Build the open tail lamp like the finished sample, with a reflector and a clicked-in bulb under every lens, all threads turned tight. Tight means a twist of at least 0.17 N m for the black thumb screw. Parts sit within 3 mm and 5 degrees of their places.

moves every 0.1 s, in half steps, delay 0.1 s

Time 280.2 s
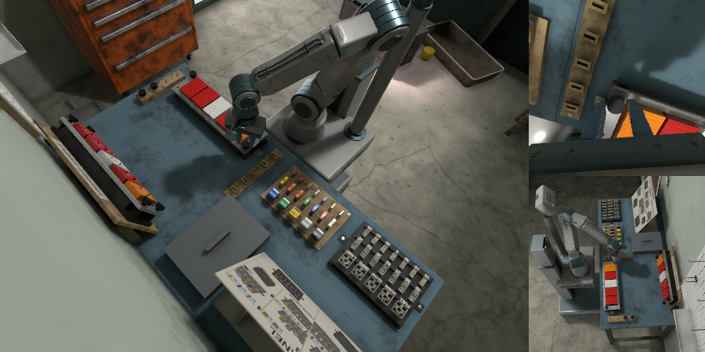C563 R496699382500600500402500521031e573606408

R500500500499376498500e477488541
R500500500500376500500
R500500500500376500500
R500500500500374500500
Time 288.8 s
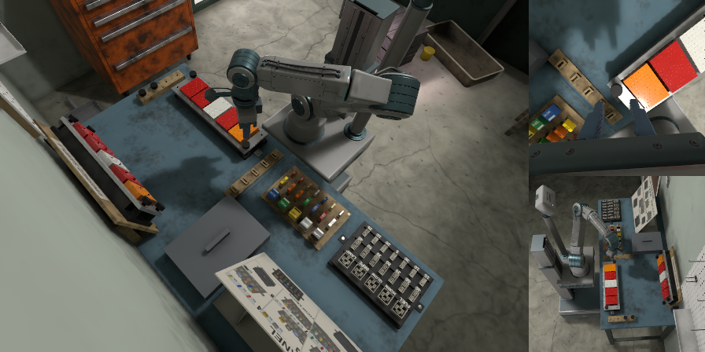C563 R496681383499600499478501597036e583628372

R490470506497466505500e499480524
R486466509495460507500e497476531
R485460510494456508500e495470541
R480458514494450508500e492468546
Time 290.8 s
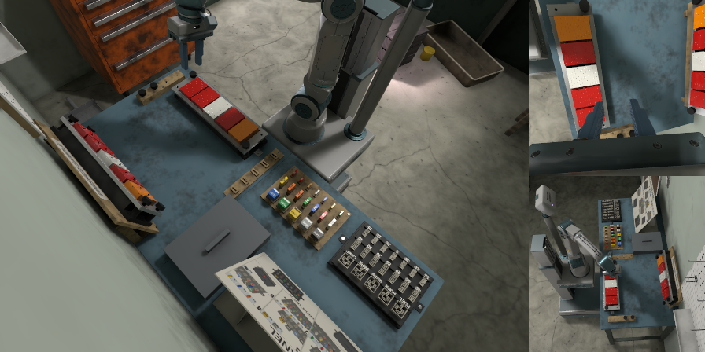C563 R457652415488596477431475432036e551601425

R429534549512430511500
R432540547512432511500e425510529
R434544543513434510500e427512519
R439546536515436508500e429516513
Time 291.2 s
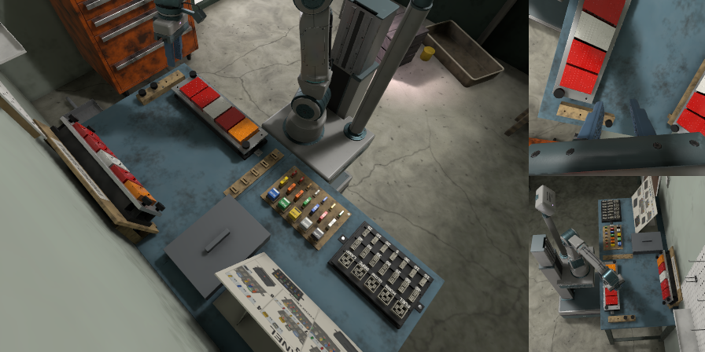C563 R440660427491597480480478404036e535603433

R441548539514440507500e432518513
R446550535514442504500e436520507
R451548529514444504500e440520504
R455546525513448502500e445520500
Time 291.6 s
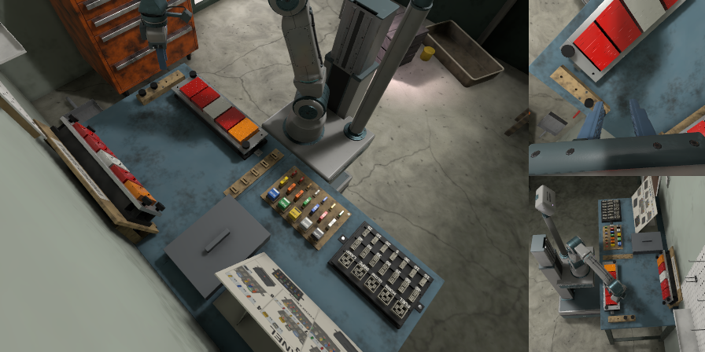C563 R429670434495599486523488403036e521606436

R458544525511452501500e449520499
R464540523513456500500e453520498
R469538519510460499500e461520497
R475532514510466499500e466518494
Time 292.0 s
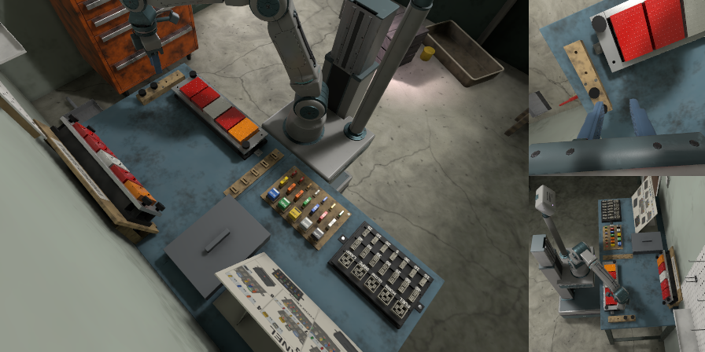C563 R420679439498600494554496416036e510610436

R479528512509472498500e471516493
R482522510507476499500e476512494
R485516507504482499500
R491512505503488500500
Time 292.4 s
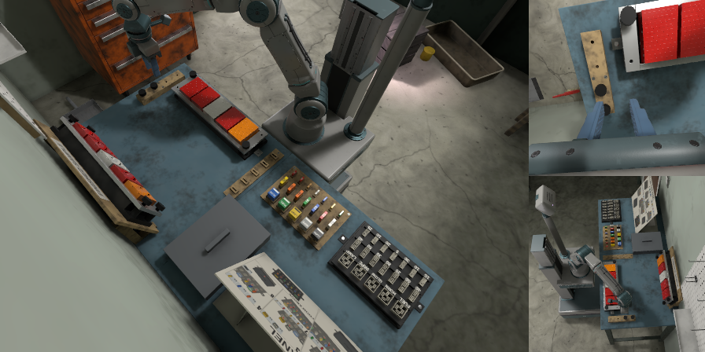C563 R416684441500600498568499427036e504614435

R494508502503494500500
R498502501
hold
R500498500500500500500
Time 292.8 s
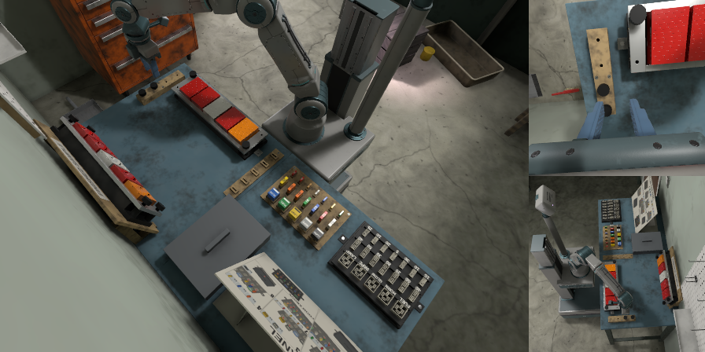C563 R415686442500600500572500431036e502615434

hold
R497506503
R486526514
R475548526
R474564528499498498500
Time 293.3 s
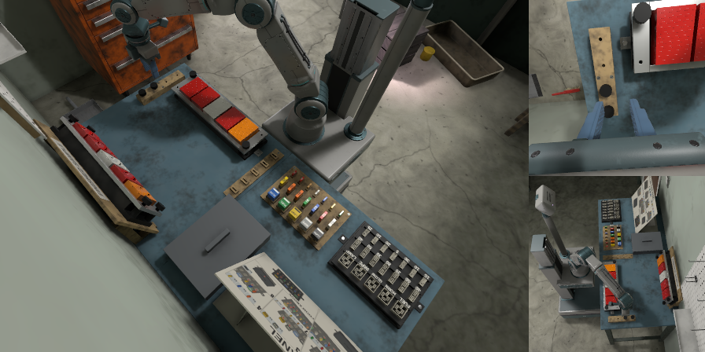C563 R413689444500600500572500431036e501616435

R481562518
R491538508
R497514503
hold
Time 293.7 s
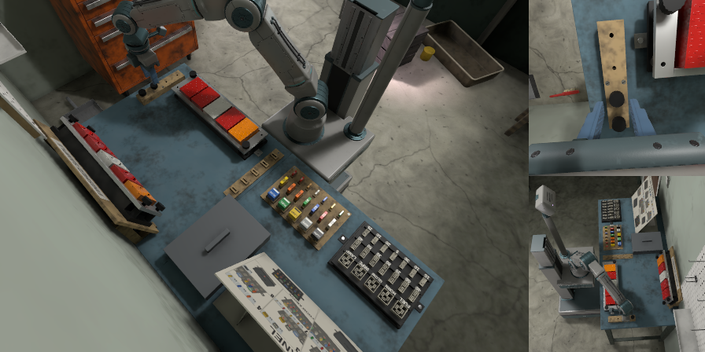C563 R410699447501600500573499431036e495620437

hold
hold
R500520497
R500540497
R500542497
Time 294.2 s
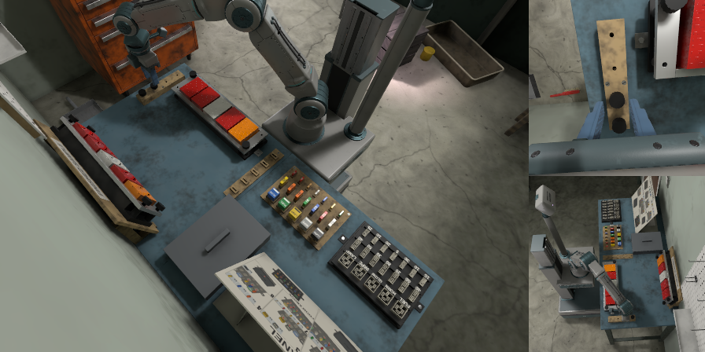C563 R410700447500600500573500431036e495620437

R500528500
R500518500
R500514500
hold
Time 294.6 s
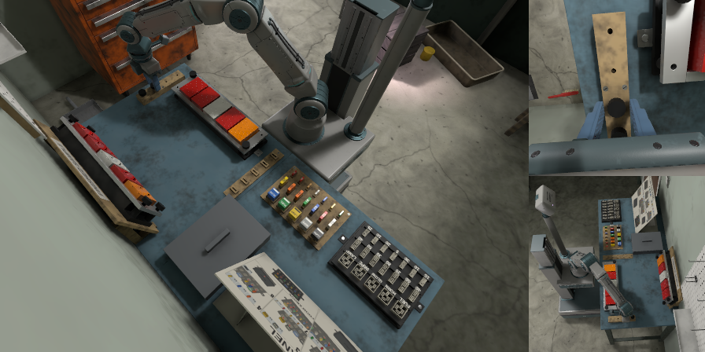C563 R410707447500600500573500431036e493621437

hold
hold
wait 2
R500500500500502500474
hold
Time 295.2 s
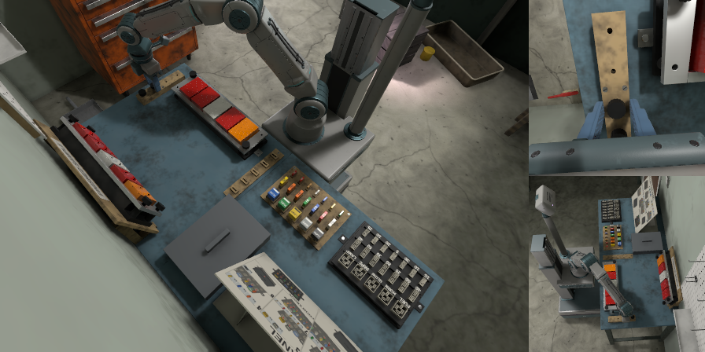C563 R410707447500600500573500431036e493621437

hold
hold
R500484500
R500458500
R504434499498488501500
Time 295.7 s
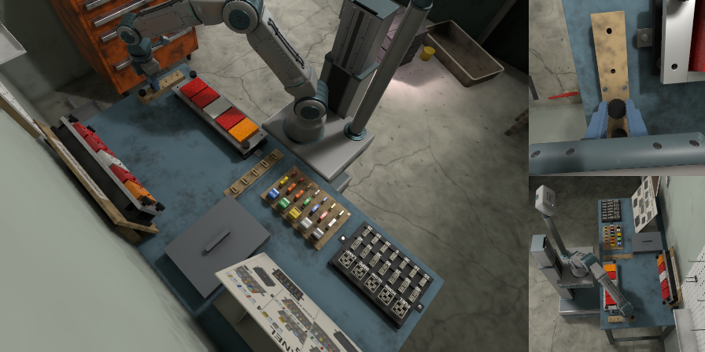C563 R410707447501600500572499431024e493621437

R512424498500466500500
R523434499500440500500
R536462496500420500500
R546490495500406500500
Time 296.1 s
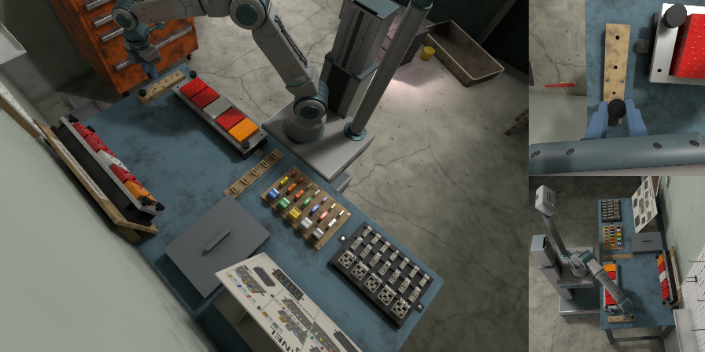C563 R412693446500600500586500448024e498617437

R547504494500402500500
R547508494500400500500
R547510494499400498500
R549512493499402498500
